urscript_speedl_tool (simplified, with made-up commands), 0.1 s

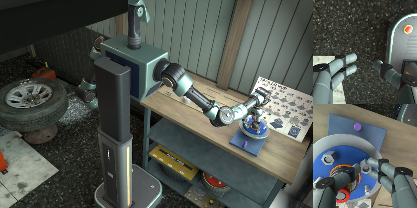R 629 1042 1165, -4 100 4, -95 -5 32, 10, tips 0 -14 145, 12 13 146, -12 13 147. L -307 1434 1441, -11 99 6, 73 12 -67, 30, tips 0 24 145, 12 -23 147, -12 -23 147. Base. Camera 2028, 4 62 79, 100 -6 0

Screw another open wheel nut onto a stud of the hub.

right: speedl(in_tool([-0.004, -0.003, 0.002, -0.01, -0.16, 1.84]), a=5)
right: rq_move(255)
right: set_thumb([0.000, 0.000, 0.000])
right: set_index([0.000, 0.000, 0.000])
right: set_middle([0.000, 0.000, 0.000])
left: speedl(in_tool([0.000, 0.000, 0.000, 0.00, 0.00, 0.00]), a=5)
left: rq_move(195)
left: set_thumb([0.000, 0.000, 0.000])
left: set_index([0.000, 0.000, 0.000])
left: set_middle([0.000, 0.000, 0.000])
set_base([0.000, 0.000, 0.00])
